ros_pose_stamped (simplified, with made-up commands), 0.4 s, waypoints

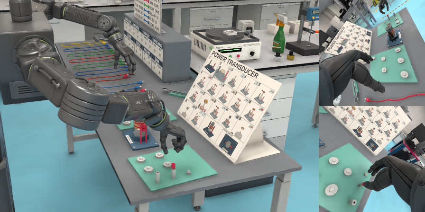R 439 -305 105, 0 1 -100, 99 10 0, 24, tips 12 21 105, 20 58 105, 5 57 105, -9 34 55, -18 33 50. L 443 257 184, 0 -1 -100, -54 84 0, 76, tips 13 5 105, 20 -83 105, 5 -84 105, -8 -34 56, -17 -33 50. Base. Camera 9 -1325 753, 32 85 -41, 94 -35 2
right_pose: {position: {x: 0.4390, y: -0.3049, z: 0.1049}, orientation: {x: -0.669, y: -0.743, z: -0.002, w: 0.004}}
right_gripper: {position: 0.0243}
right_thumb: {thumb_x: 0.0123, thumb_y: 0.0207, thumb_z: 0.1047}
right_index: {index_x: 0.0196, index_y: 0.0578, index_z: 0.1053}
right_middle: {middle_x: 0.0053, middle_y: 0.0572, middle_z: 0.1051}
right_ring: {ring_x: -0.0085, ring_y: 0.0339, ring_z: 0.0553}
right_little: {little_x: -0.0181, little_y: 0.0328, little_z: 0.0497}
left_pose: {position: {x: 0.4431, y: 0.2571, z: 0.1839}, orientation: {x: 0.283, y: -0.959, z: 0.003, w: 0.000}}
left_gripper: {position: 0.0759}
left_thumb: {thumb_x: 0.0130, thumb_y: 0.0050, thumb_z: 0.1048}
left_index: {index_x: 0.0205, index_y: -0.0832, index_z: 0.1053}
left_middle: {middle_x: 0.0054, middle_y: -0.0837, middle_z: 0.1052}
left_ring: {ring_x: -0.0079, ring_y: -0.0340, ring_z: 0.0556}
left_little: {little_x: -0.0174, little_y: -0.0327, little_z: 0.0503}
base: {forward: 0.0000, left: 0.0000, turn_left: 0.000}

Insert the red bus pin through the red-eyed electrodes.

right_pose: {position: {x: 0.4397, y: -0.3181, z: 0.0945}, orientation: {x: -0.675, y: -0.738, z: 0.000, w: -0.001}}
right_gripper: {position: 0.0240}
right_thumb: {thumb_x: 0.0125, thumb_y: 0.0206, thumb_z: 0.1047}
right_index: {index_x: 0.0196, index_y: 0.0579, index_z: 0.1052}
right_middle: {middle_x: 0.0053, middle_y: 0.0573, middle_z: 0.1051}
right_ring: {ring_x: -0.0086, ring_y: 0.0340, ring_z: 0.0550}
right_little: {little_x: -0.0174, little_y: 0.0330, little_z: 0.0491}
left_pose: {position: {x: 0.4430, y: 0.2575, z: 0.1838}, orientation: {x: 0.283, y: -0.959, z: 0.003, w: 0.001}}
left_gripper: {position: 0.0754}
left_thumb: {thumb_x: 0.0130, thumb_y: 0.0051, thumb_z: 0.1049}
left_index: {index_x: 0.0204, index_y: -0.0834, index_z: 0.1053}
left_middle: {middle_x: 0.0054, middle_y: -0.0839, middle_z: 0.1051}
left_little: {little_x: -0.0172, little_y: -0.0327, little_z: 0.0504}
